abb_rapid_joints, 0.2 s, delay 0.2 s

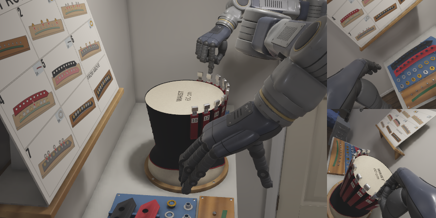R joints 79 79 -82 99 115 -58 -45, 472 -247 286, 16 24 -96, 54 79 28, 0, tips 21 44 80, 17 49 125, 6 44 74, -10 40 66, -22 39 60. L joints -14 100 73 107 -67 -104 -86, 430 393 362, 0 0 -100, -100 0 0, 96, tips 15 12 123, 21 -106 124, 4 -106 125, -13 -107 122, -28 -104 102. Torso joints 627. Base. Camera 445 861 728, 14 -87 -46, -99 -14 -5
T_ROB_R: MoveAbsJ [79.4,78.7,-81.8,99.0,115.3,-58.2,-45.0], vmax, fine, tool0;
T_ROB_R: g_MoveTo 0.0;
T_ROB_R: Set_thumb [21.3,44.3,80.3];
T_ROB_R: Set_index [17.0,48.7,124.8];
T_ROB_R: Set_middle [6.0,43.7,74.1];
T_ROB_R: Set_ring [-9.8,40.4,66.0];
T_ROB_R: Set_little [-22.1,38.7,59.7];
T_ROB_L: MoveAbsJ [-14.4,100.2,73.0,106.5,-67.0,-103.6,-86.3], vmax, fine, tool0;
T_ROB_L: g_MoveTo 96.0;
T_ROB_L: Set_thumb [15.0,12.0,123.1];
T_ROB_L: Set_index [21.1,-105.7,124.2];
T_ROB_L: Set_middle [4.0,-106.2,125.3];
T_ROB_L: Set_ring [-12.6,-106.9,121.5];
T_ROB_L: Set_little [-28.2,-104.4,102.2];
Set_torso [627.1];
Set_base [0.0,0.0,0.0];

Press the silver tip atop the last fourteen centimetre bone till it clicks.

T_ROB_R: MoveAbsJ [86.3,86.2,-85.5,114.9,103.8,-44.3,-19.7], vmax, fine, tool0;
T_ROB_R: Set_thumb [21.3,44.5,80.4];
T_ROB_R: Set_index [16.9,48.5,125.1];
T_ROB_R: Set_middle [6.0,43.7,74.0];
T_ROB_R: Set_ring [-9.4,39.7,66.8];
T_ROB_R: Set_little [-22.6,39.0,60.5];
T_ROB_L: MoveAbsJ [-14.3,100.4,72.8,106.8,-67.2,-103.9,-86.7], vmax, fine, tool0;
Set_base [0.1,0.0,0.0];
